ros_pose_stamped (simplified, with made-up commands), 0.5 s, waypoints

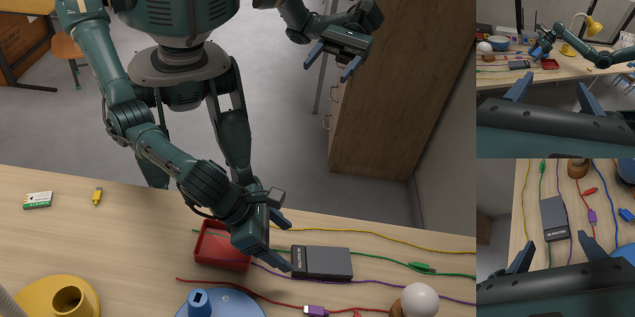R 608 48 66, 25 62 -75, 93 -38 0, 80. L 304 262 214, 56 -79 -24, -82 -58 1, 80. Base. Camera 956 -160 676, -68 23 -70, 31 95 1
right_pose: {position: {x: 0.6083, y: 0.0481, z: 0.0660}, orientation: {x: -0.775, y: -0.521, z: -0.296, w: 0.198}}
right_gripper: {position: 0.0800}
left_pose: {position: {x: 0.3040, y: 0.2624, z: 0.2144}, orientation: {x: 0.699, y: -0.360, z: 0.548, w: 0.286}}
left_gripper: {position: 0.0800}
base: {forward: 0.0000, left: 0.0000, turn_left: 0.000}

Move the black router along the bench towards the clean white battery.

right_pose: {position: {x: 0.6170, y: 0.0692, z: 0.0198}, orientation: {x: -0.775, y: -0.522, z: -0.297, w: 0.197}}
base: {forward: -0.0003, left: 0.0001, turn_left: 0.000}
